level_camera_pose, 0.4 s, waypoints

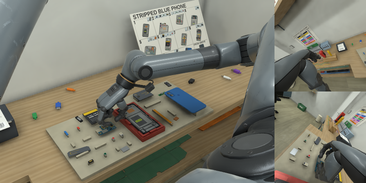R -81 609 741, 0 100 1, -89 1 -46, 8, tips 17 29 107, 25 63 109, 6 44 74, -13 40 66. L -257 215 367, 0 100 0, 90 0 -43, 96, tips 17 13 122, 29 -106 123, 6 -107 125, -18 -107 121. Base. Camera 662, 0 55 84, 100 -1 0
R480652435500600501411501454008t500500500i500500500m500500500r500500500 L436554342500600500590500457096t500500500i500500500m500500500r500500500 B500500500

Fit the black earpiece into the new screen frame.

R468654408500600501411500454008
